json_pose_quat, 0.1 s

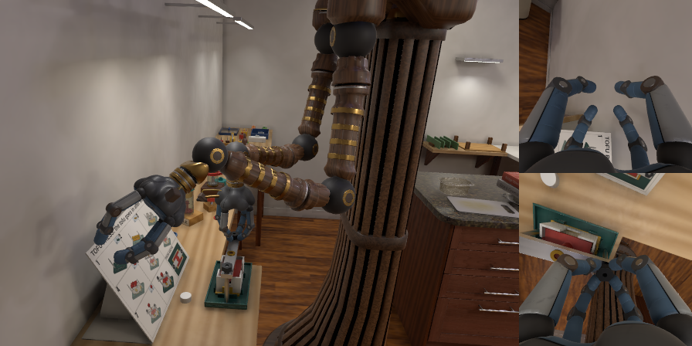R 408 242 1044, 0 0 -100, -45 -89 0, 28, tips 0 -24 178, 23 -1 178, -1 24 178, -25 -2 178. L 608 719 1259, 61 56 -55, 21 56 80, 54, tips 0 37 178, 37 0 179, 0 -37 179, -37 0 178. Base. Camera 293 1374 1659, 3 -94 -33, -100 -5 4
{"right": {"position": [0.408, 0.242, 1.044], "rotation": [0.000, -0.973, 0.231, -0.001], "gripper": 0.028, "thumb": [0.000, -0.024, 0.178], "index": [0.023, -0.001, 0.178], "middle": [-0.001, 0.024, 0.178], "ring": [-0.025, -0.002, 0.178]}, "left": {"position": [0.608, 0.719, 1.259], "rotation": [0.248, 0.239, 0.848, 0.402], "gripper": 0.054, "thumb": [0.000, 0.037, 0.178], "index": [0.037, 0.000, 0.179], "middle": [0.000, -0.037, 0.179], "ring": [-0.037, 0.000, 0.178]}, "base": [0.000, 0.000, 0.000]}

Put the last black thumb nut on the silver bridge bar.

{"right": {"position": [0.409, 0.242, 1.047], "rotation": [0.000, -0.974, 0.227, -0.001], "gripper": 0.030, "thumb": [0.000, -0.025, 0.178], "index": [0.024, -0.001, 0.178], "ring": [-0.026, -0.002, 0.178]}, "left": {"thumb": [0.000, 0.036, 0.179], "index": [0.036, -0.001, 0.179], "middle": [0.000, -0.036, 0.179], "ring": [-0.036, 0.000, 0.178]}}
